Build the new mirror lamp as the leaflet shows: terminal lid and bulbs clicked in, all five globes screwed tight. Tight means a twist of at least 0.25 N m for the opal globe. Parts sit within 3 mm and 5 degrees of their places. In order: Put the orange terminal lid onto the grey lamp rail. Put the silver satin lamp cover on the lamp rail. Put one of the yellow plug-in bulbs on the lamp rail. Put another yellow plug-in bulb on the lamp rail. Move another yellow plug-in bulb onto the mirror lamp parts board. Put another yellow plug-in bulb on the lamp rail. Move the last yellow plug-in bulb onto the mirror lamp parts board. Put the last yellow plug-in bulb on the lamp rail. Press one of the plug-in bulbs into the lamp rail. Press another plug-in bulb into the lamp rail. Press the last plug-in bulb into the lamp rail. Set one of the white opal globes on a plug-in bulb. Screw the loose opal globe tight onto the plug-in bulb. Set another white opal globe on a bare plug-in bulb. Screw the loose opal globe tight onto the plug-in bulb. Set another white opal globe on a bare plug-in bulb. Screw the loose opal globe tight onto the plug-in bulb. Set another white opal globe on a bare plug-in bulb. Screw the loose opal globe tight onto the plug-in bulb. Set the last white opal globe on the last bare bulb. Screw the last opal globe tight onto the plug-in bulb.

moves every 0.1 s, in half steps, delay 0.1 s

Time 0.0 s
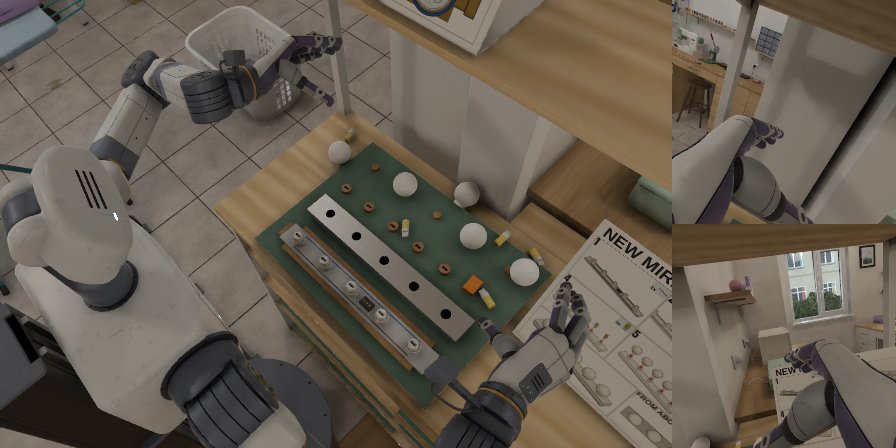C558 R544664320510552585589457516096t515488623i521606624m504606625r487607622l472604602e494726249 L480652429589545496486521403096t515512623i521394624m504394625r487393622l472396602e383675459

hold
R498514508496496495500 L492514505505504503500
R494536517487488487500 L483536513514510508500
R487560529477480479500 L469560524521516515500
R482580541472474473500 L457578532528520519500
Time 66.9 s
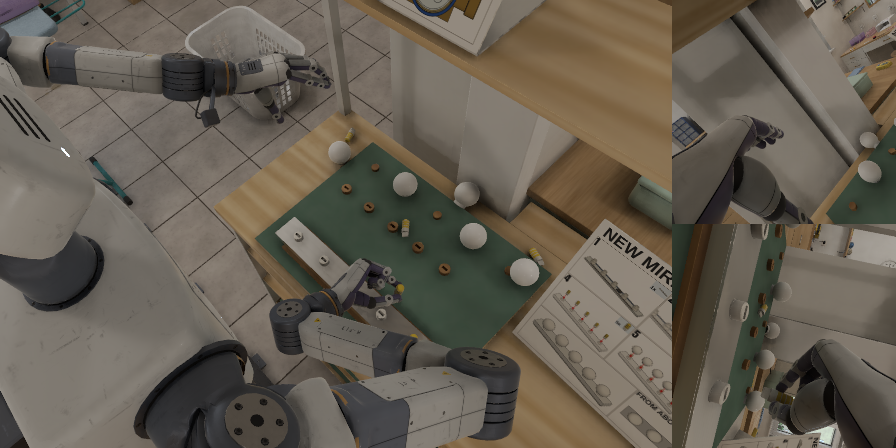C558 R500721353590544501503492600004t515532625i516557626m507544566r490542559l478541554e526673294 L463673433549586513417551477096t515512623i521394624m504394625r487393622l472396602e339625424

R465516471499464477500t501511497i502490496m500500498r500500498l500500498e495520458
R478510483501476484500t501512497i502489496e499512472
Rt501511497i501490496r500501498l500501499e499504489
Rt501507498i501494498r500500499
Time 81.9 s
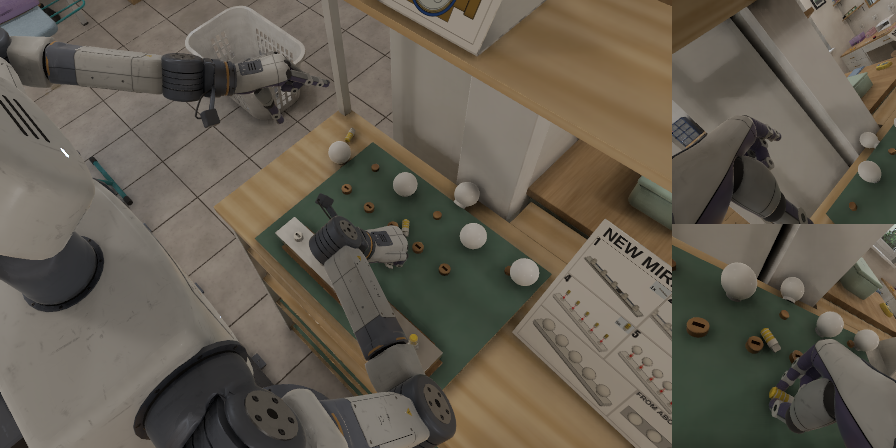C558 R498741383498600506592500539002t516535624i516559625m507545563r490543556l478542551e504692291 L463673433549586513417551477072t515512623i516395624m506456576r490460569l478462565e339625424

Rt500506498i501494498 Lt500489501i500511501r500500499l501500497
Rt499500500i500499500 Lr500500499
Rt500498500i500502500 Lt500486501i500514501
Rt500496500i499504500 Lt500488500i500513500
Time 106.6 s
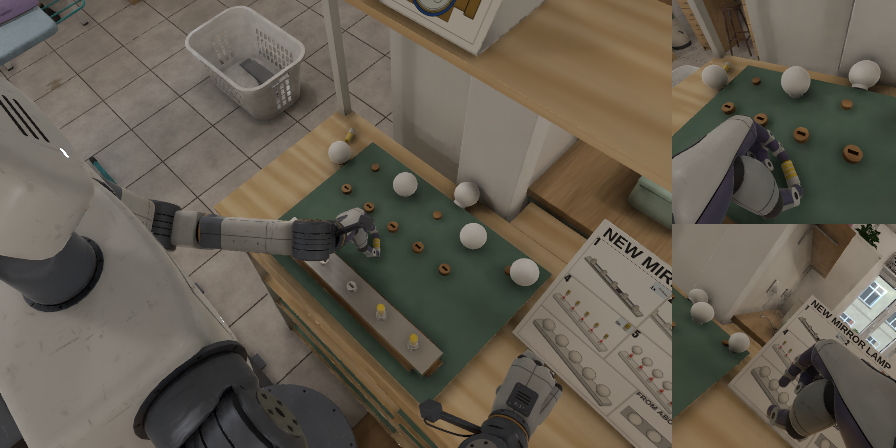C558 R551715311528588538551453572013t515527624i515567626m506544574r490540566l479539559e523632211 L493740390546588488494490401018t516478624i515432626m507457572r490460564l478461558e387700385

hold
hold
Lt499499500
Lt500499500i500501500
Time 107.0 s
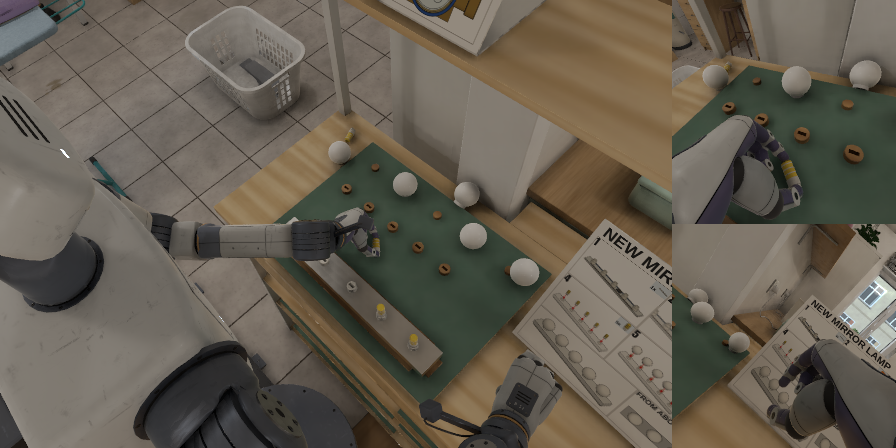C558 R551715311528588538551453572013t515527624i515567626m506544574r490540566l479539559e523632211 L492740390546588489495490401019t516478624i515432626m507457572r490460564l478461558e386702379

Lt500501500i500499500
Lt500503500i500497500
Lt500505500i500495500
Li500495500
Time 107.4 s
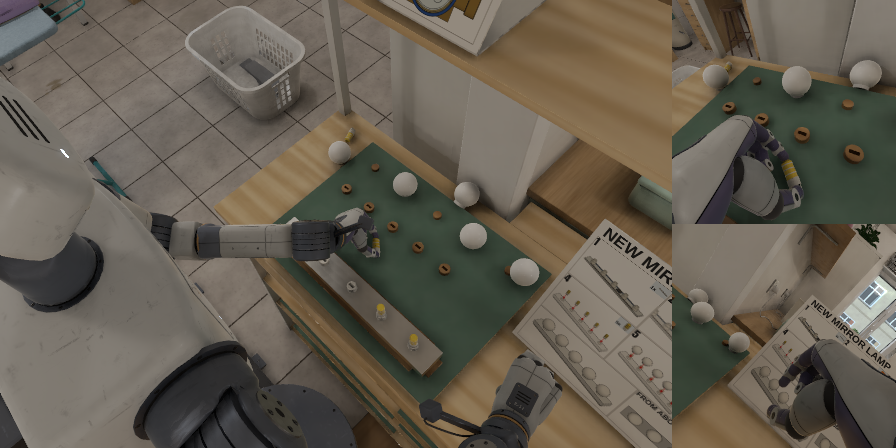C558 R551715311528588538551453572013t515527624i515567626m506544574r490540566l479539559e523632211 L492740390546588489495490401020t516479624i515431626m507457572r490460564l478461558e386702379

Lt500503500
Li500497500
hold
Lt500499500i500498500
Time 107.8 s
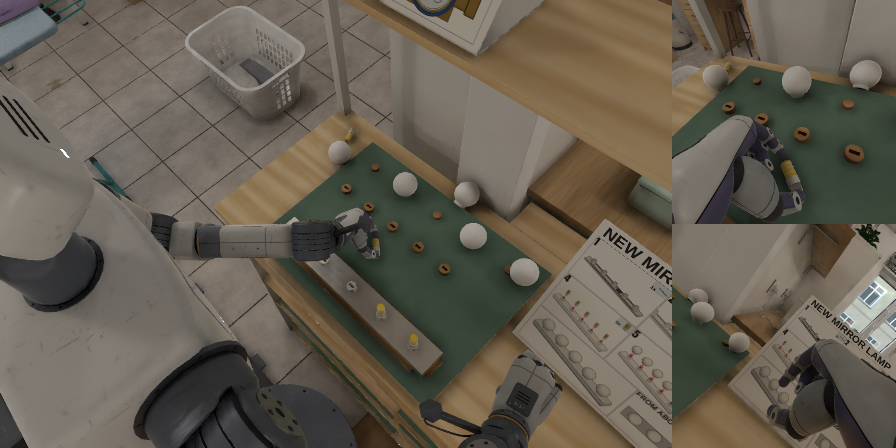C558 R551715311528588538551453572013t515527624i515567626m506544574r490540566l479539559e523632211 L492740390546588489495490401027t516483624i515426626m507457572r490460564l478461558e386702379

L500498500t500498500
L500496500
L500494500i500499500
L500482500m500500501r500500501l500500501
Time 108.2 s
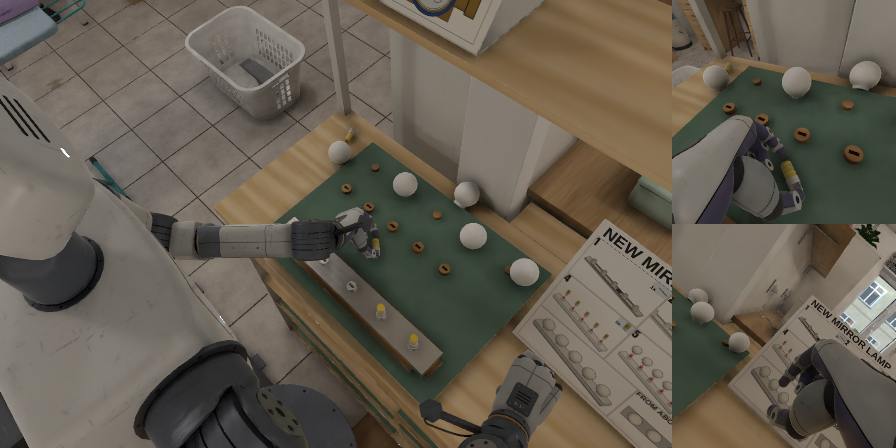C558 R551715311528588538551453572013t515527624i515567626m506544574r490540566l479539559e523632211 L492740390546588489495490401026t516482624i515425626m506457572r490460564l478461558e386702379

L500468500500502500500t499497500i500504500m500500502r500500502
L502464504501518499500t499495500i500505500
L502472510500538497500i500505500
L504480514501554496500t500496500i500505500e464466578
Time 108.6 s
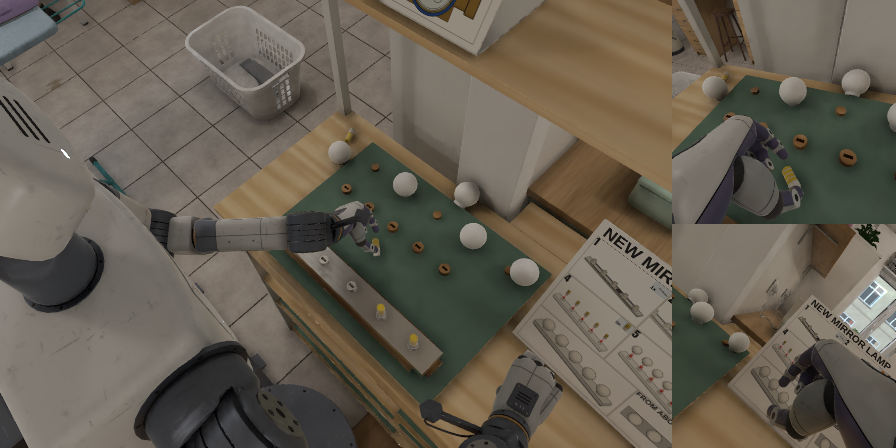C558 R551715311528588538551453572013t515527624i515567626m506544574r490540566l479539559e523632211 L493734391546588486486491401021t515478624i515428626m507457574r490460566l478461559e385702381

L504488517500564494500t500497500i500504500l501500500e464454594
L504492517500568494500t500497500e469444596
L505492515500570494500t500497500i500505499r500500499e478438596
L506492514500570494500t500499500i500501500r499500500e492430592
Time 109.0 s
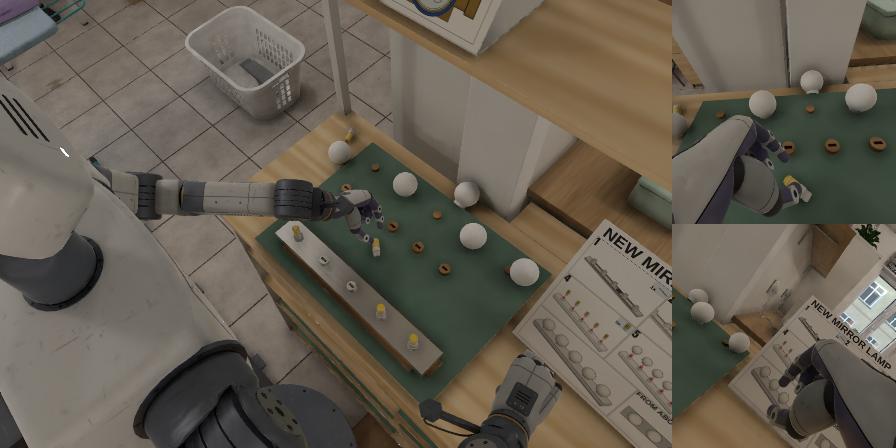C558 R551715311528588538551453572013t515527624i515567626m506544574r490540566l479539559e523632211 L493731393537587467443493418015t515475624i515433626m507457574r490460566l479461559e379693398

L505494515500570494500t500497499i500504499e506424592
L505494515500568494500t500499500i500499500
L505492515500564494500
L506492517500562494500
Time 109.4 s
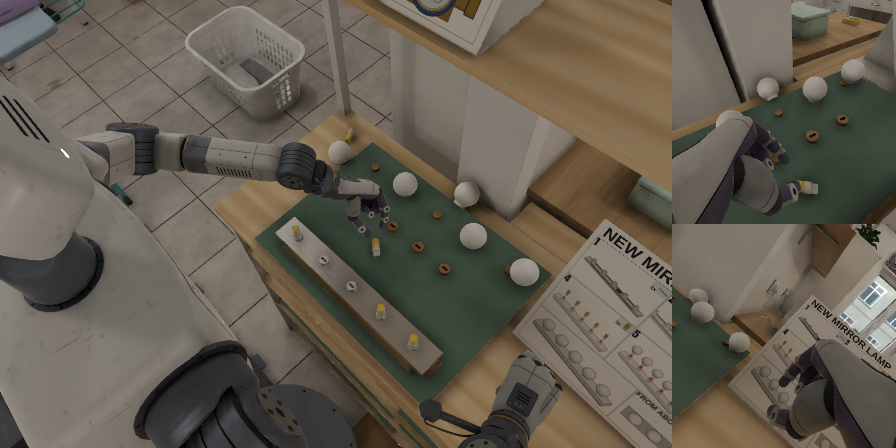C558 R551715311528588538551453572013t515527624i515567626m506544574r490540566l479539559e523632211 L494730395520586452411495455012t515472624i516435625m507457574r490460566l479461559e380678417

L505494515501562496500r501500500
L505492513501556496500
L506492508500546494500
L504496504498530496500
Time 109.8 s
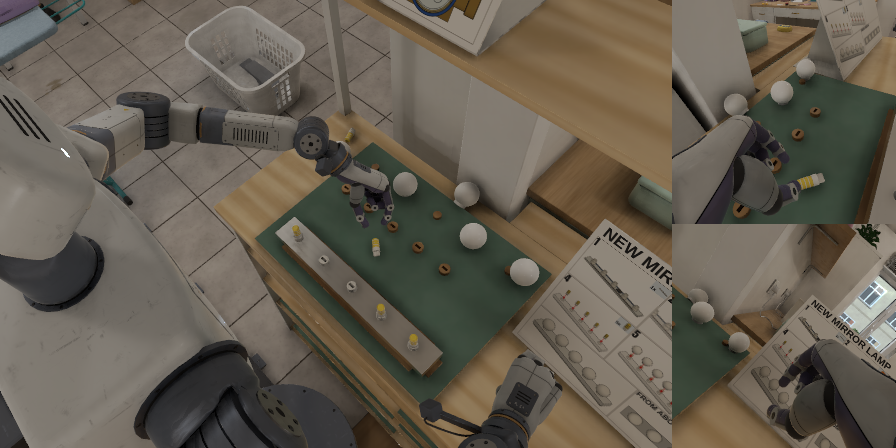C558 R551715311528588538551453572013t515527624i515567626m506544574r490540566l479539559e523632211 L494729398502586449400499495013t515473624i516434625m507457574r490460566l479461559e388668425

hold
L500500500500504500500
hold
hold
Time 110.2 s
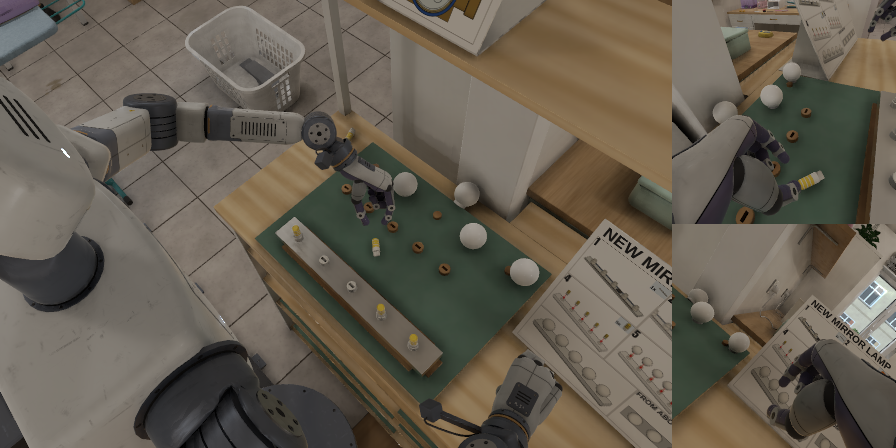C558 R551715311528588538551453572013t515527624i515567626m506544574r490540566l479539559e523632211 L494728398498585448400500505013t515473624i516434625m507457574r491460566l479461559e392669424

L498516490500494500500
L496534480500490500500
L495544476500490500500
L496540478500490500500
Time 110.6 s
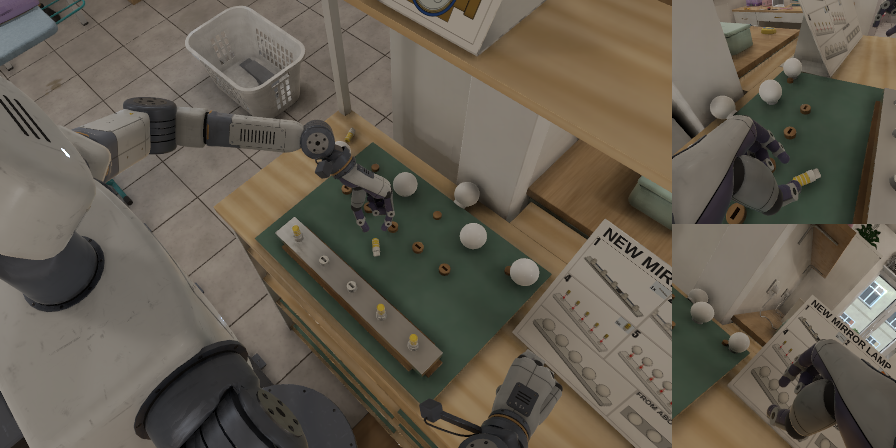C558 R551715311528588538551453572013t515527624i515567626m506544574r490540566l479539559e523632211 L494733395500585448400500500013t515473624i516434625m507457574r491460566l479461559e391670423

L499532480
L501526484
L501522487
L499520489
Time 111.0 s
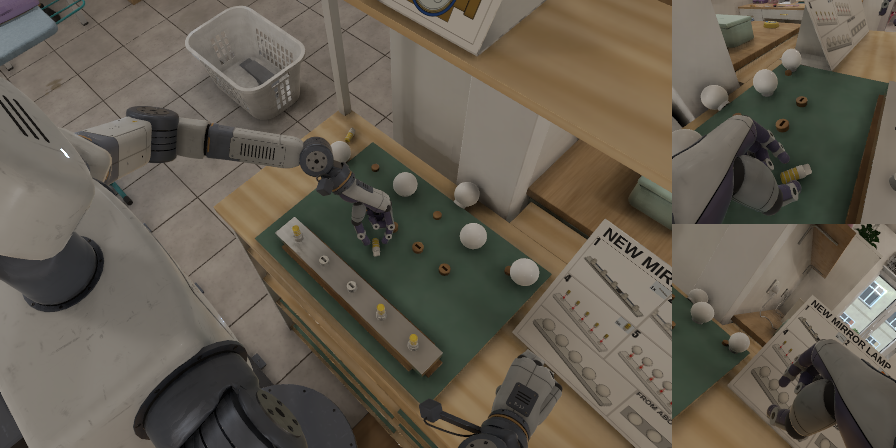C558 R551715311528588538551453572013t515527624i515567626m506544574r490540566l479539559e523632211 L493739392501585448400500497013t515473624i516434625m507457574r491460566l479461559e391674421

L501512493
L500504497
Lt499500500
Lt499495500i500504500
Lt500499500i500501500
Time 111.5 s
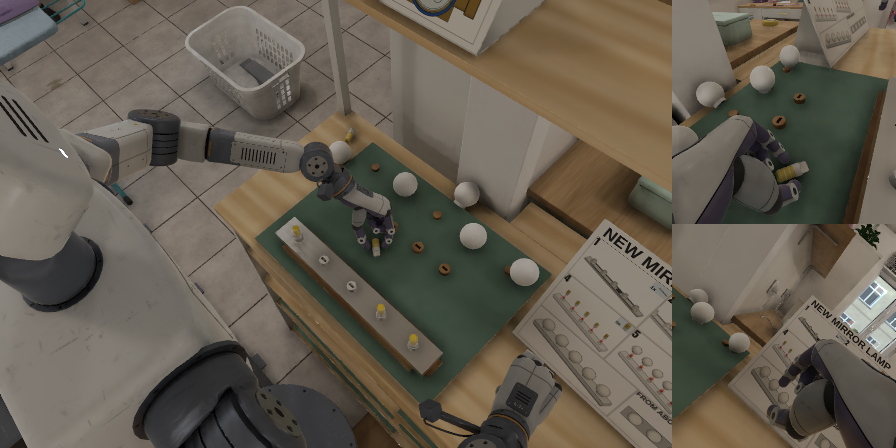C558 R551715311528588538551453572013t515527624i515567626m506544574r490540566l479539559e523632211 L493741391502586448400500497012t516473624i516434625m507457574r491460566l479461559e391675420

Lt500494499i500505499m500500499r500500498l500500499
Lt500488497i501509497m500500497r500500497l500500497
Lt500486497i501511497
Lt500489497m500500497r500500497l501500497
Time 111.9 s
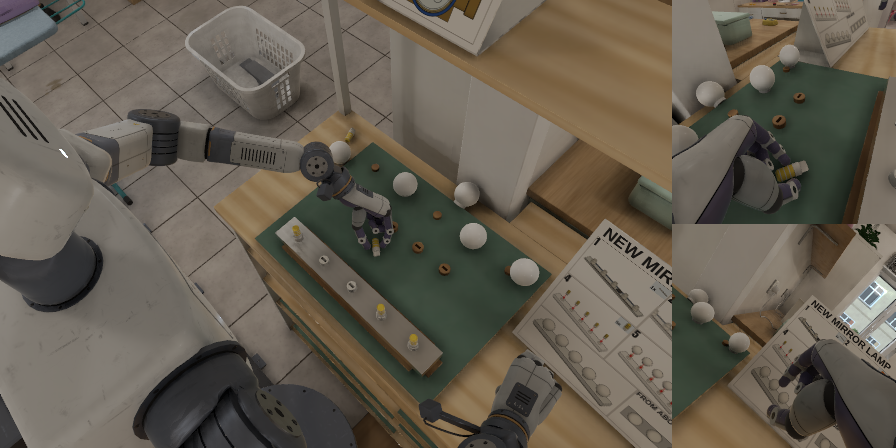C558 R551715311528588538551453572013t515527624i515567626m506544574r490540566l479539559e523632211 L493741391501586448400500497006t516469624i516439624m507457573r491460565l479461558e391675420

L501498499t500492498i501505499m500500497r500500497l501499498
L501484499t500491497i501507498m500500497l501499498
L501468501t500494498i501505498m500500497r499500497l500500498
L500460503t500497499i500503499m500500497l500500498
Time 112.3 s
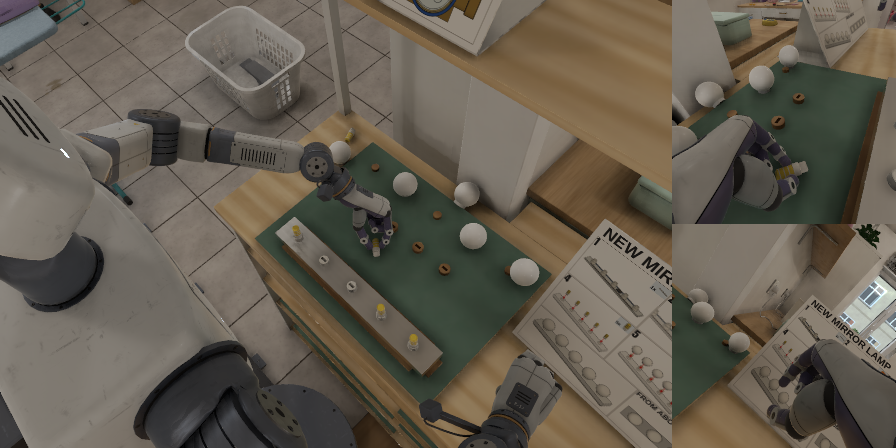C558 R551715311528588538551453572013t515527624i515567626m506544574r490540566l479539559e523632211 L493740390501585448400500497002t516466623i516441624m507457569r491460561l479460555e391675420

L499462501t500498500i500502500m500500497r500499498
L499478499m500499498l500499499
L500492500r500498499
Lt500496499i500504499
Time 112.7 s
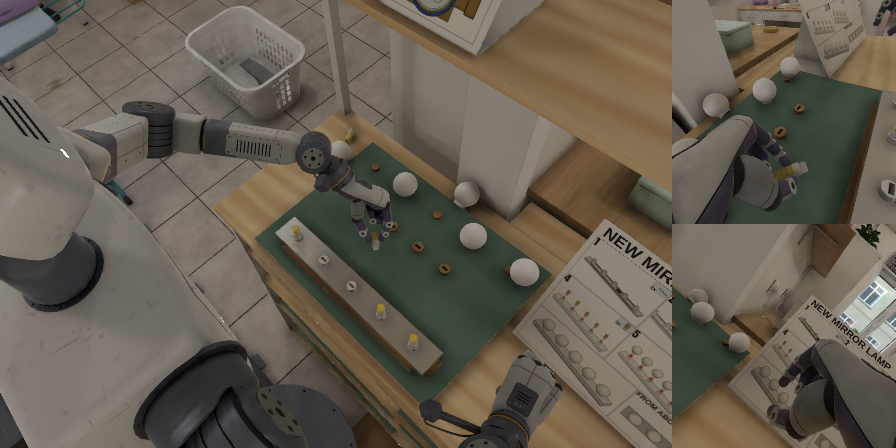C558 R551715311528588538551453572013t515527624i515567626m506544574r490540566l479539559e523632211 L493733390502586448400500497003t516466624i516440625m507456566r491460559l479460553e389672422

hold
L499498499503500500500
L490494493515502495500
L481492488531508493500m500500501l500500501
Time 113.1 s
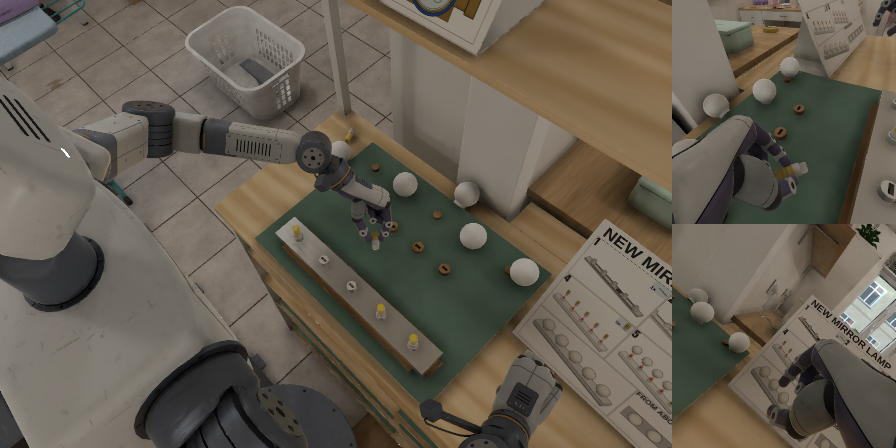C558 R551715311528588538551453572013t515527624i515567626m506544574r490540566l479539559e523632211 L493733390502586449400500497003t516466624i516440625m507456565r490458558l479459553e389672422

L472490483542512489500
L468488479548512489500t501496499i501505499
L468488476549514488500i501504499
L468486479550514486500t501495499i501505499
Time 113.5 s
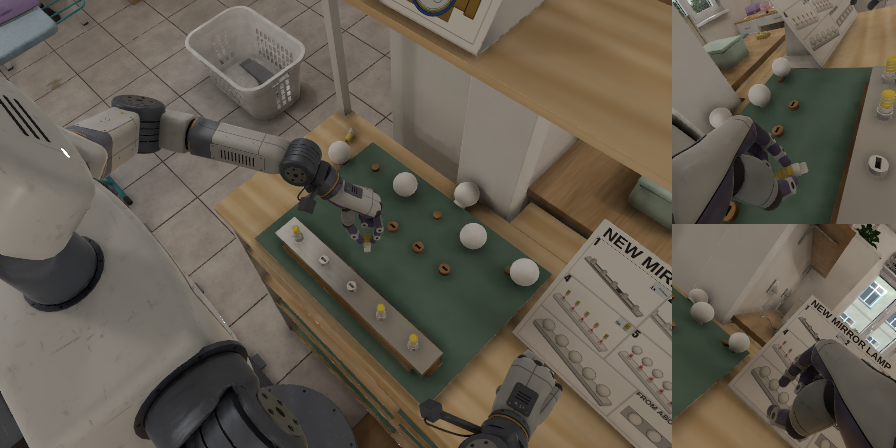C558 R551715311528588538551453572013t515527624i515567626m506544574r490540566l479539559e523632211 L489732389505595470400506504003t516466624i516440625m507456566r490458558l478459553e384670424

L468488479552514488500t501494498i501506498m500500499r500499499l500500499
L466490480552514488500t500495499i500505498m500500498l500500498
L466490480552514488500t500494499i500506498
L466492480552514488500t500495499i500504499r499500499
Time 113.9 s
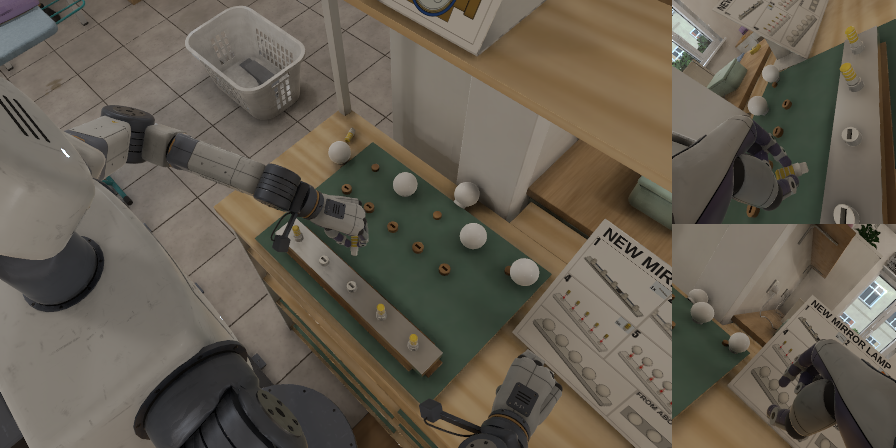C558 R551715311528588538551453572013t515527624i515567626m506544574r490540566l479539559e523632211 L482729385512599505402511517003t516466624i516441625m507456566r490458558l478459553e377673420

L468492479552514488500t501493498i501505498
L468492479550512486500t501495499i501505499
L466492480550512486500t501494498i501506498e475518474
L465494482552514488500t501493498i501507498m500499499
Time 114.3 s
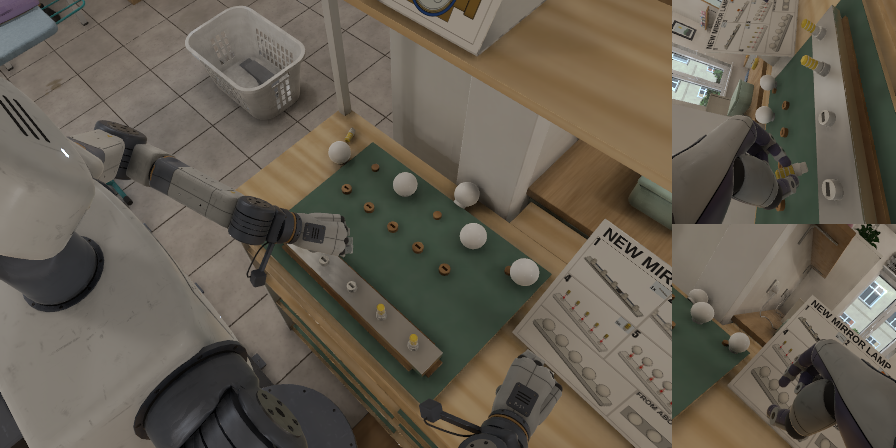C558 R551715311528588538551453572013t515527624i515567626m506544574r490540566l479539559e523632211 L476727382524589538406512531003t516466624i516441625m507456564r490458557l478459552e371678415

L465494482552514488500t501494498i501506498r500499499l500499500
L467496483549512488500t501493498i501507498
L471496484542512489500t501494498i501506498
L480496487534510493500t500495499i500504499
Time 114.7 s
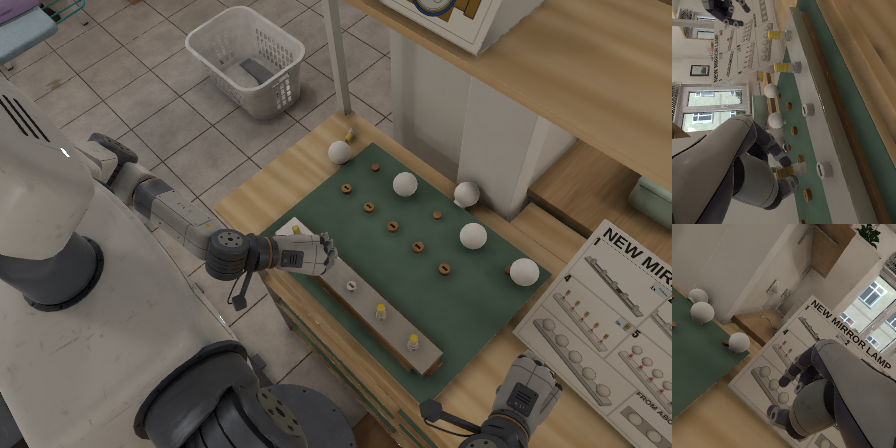C558 R551715311528588538551453572013t515527624i515567626m506544574r490540566l479539559e523632211 L468724379538564567411506544003t516466624i516441625m507455563r489457556l478458551e365681410

L490498493520504496500t500497499i500503499m500501501r500501501
Ll501501501
L500500500501500499500t501495499i501504499m499501502r500501502
Ll501501501
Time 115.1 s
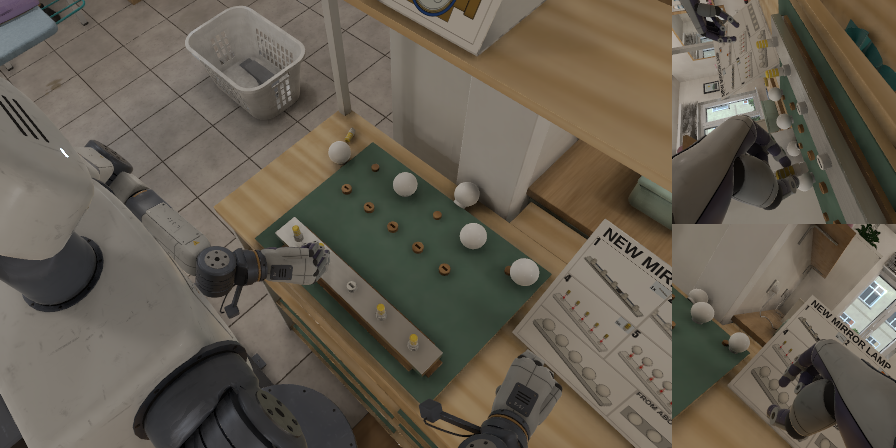C558 R551715311528588538551453572013t515527624i515567626m506544574r490540566l479539559e523632211 L465723378543551575413502549003t516466624i516441625m507456564r490458557l478458552e362682407

hold
hold
L500506500501500501500
L500510500
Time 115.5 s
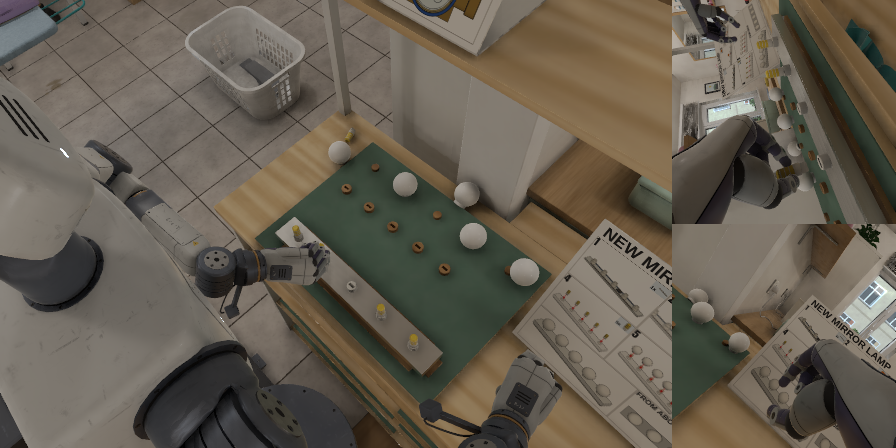C558 R551715311528588538551453572013t515527624i515567626m506544574r490540566l479539559e523632211 L465723378543551575413502549003t516466624i516440625m506456565r490458558l478459553e362682407

L500512500502500504500
L500512500
L500512500
L500512500
